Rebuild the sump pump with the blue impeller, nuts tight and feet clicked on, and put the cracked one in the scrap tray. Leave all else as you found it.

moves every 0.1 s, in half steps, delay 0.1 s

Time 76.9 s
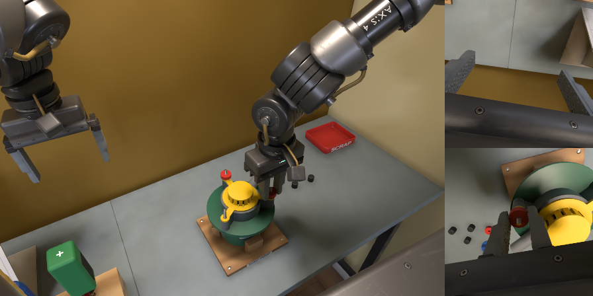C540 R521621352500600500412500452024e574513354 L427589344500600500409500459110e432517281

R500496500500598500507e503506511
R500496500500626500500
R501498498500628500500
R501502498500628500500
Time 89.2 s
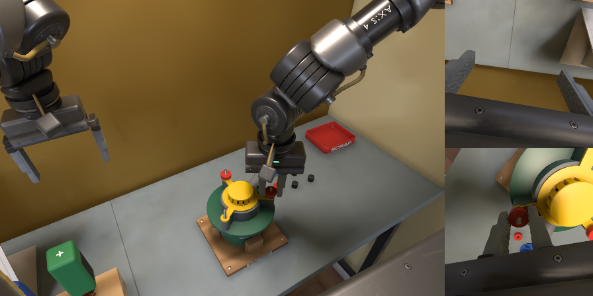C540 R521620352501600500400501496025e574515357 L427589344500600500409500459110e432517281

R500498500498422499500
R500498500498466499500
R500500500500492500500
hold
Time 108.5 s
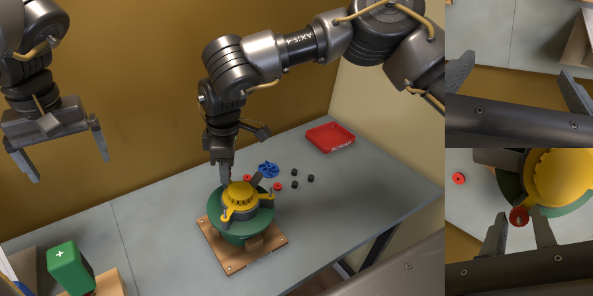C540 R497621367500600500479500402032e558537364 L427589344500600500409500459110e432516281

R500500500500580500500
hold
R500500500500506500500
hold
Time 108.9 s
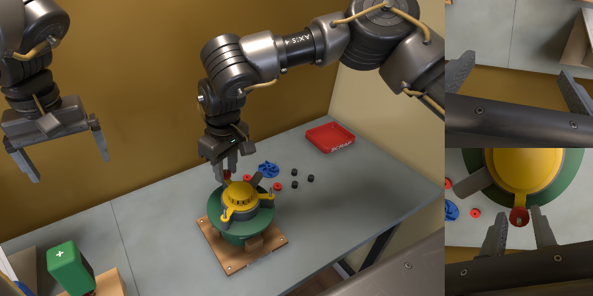C540 R497621367501600500429501429032e557539366 L427589344500600500409500459110e432516281

hold
hold
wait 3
R500500500499452502468
R500500500499404502500e504476489
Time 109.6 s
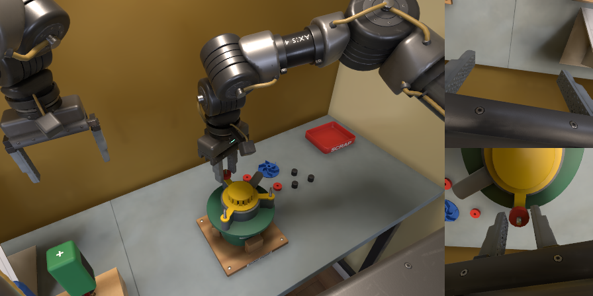C540 R497621367501600500429501429032e557539366 L427589344500600500409500459110e432516281

R502500501500376500500
R501500498500374500500
R503500499500374500500e500472479
R502500501500372500500
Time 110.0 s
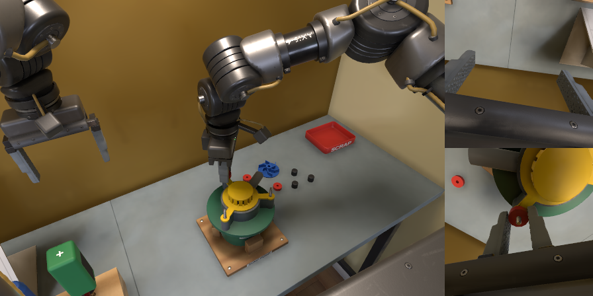C540 R496621367500600500494500400024e558535363 L427589343500600500409500459110e432516281

R502500501500372500500
R502500501502372501500
R502500501502374501500
R502500501502372501500
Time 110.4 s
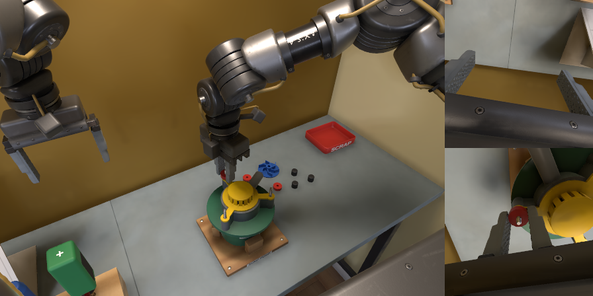C540 R496621367500600499573500431024e557530359 L427589343500600500409500459110e432516281

R501500503502372501500e500488488
R501500503502370501500e501498498
R501500503502372501500e502500501
R501500503502374501500e503498499
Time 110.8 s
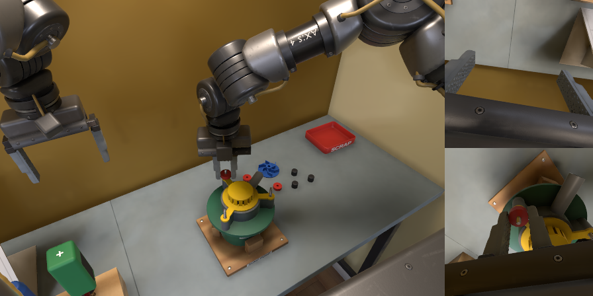C540 R497621367500600500599500512024e557527356 L427589343500600500409500459110e432516281

R501500503501374503500e502500501
R499500502499372502500e503500502
R499500502499370502500e501500503
R499500502499372502500e502498501
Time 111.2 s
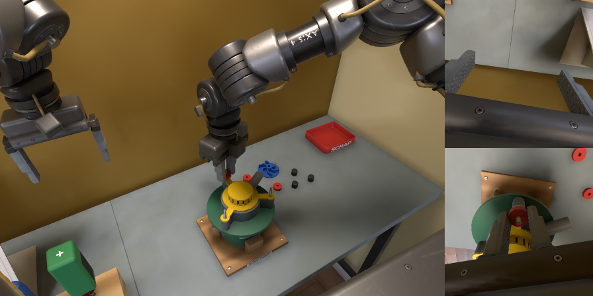C540 R497621367501600500555500583024e557527356 L427589343500600500409500459110e432517281

R499500502499374502500e501500503
R497500501499372502500e503502504
R498500499499370502500e503502504
R498500499499372502500e502500501
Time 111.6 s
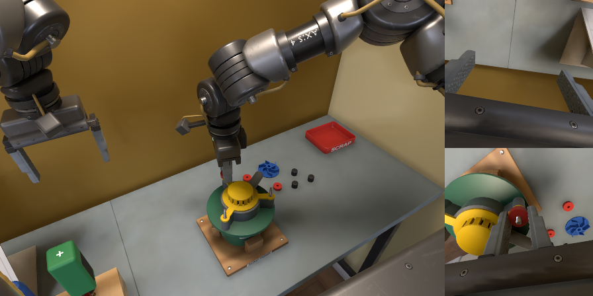C540 R497621367500600500472500596024e557527356 L427589343500600500409500459110e432516281

R498500499499374502500e502500501
R498500499500372500500e501502503
R498500499500370500500
R501500498500380500500
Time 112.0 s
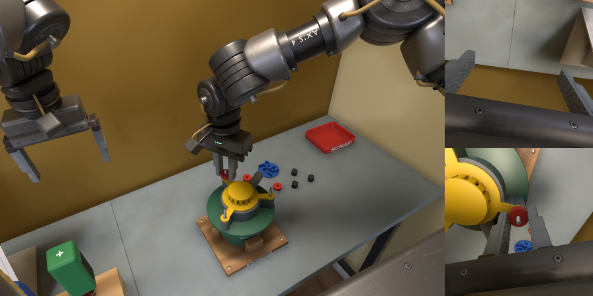C540 R497621367500600500409500541024e557527356 L427589344500600500409500459110e432517281

R501500498500420500500
hold
hold
hold
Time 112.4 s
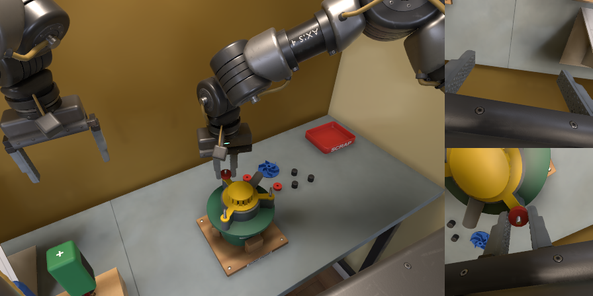C540 R497621367500600500401500484024e557525353 L427589344500600500409500459110e432516281

R501500498498548499510
R501500498498596499507
R501500498500626500500
R500500500500630500500
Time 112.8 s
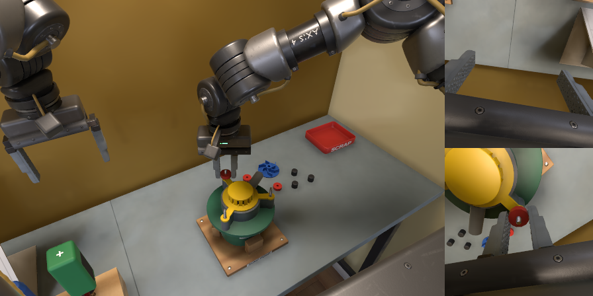C540 R497621367500600500401500513032e557526355 L427589344500600500409500459110e432516281

R500500500500630500500
R502500501498628499500
R500500500500626500500
R500500500500628500500
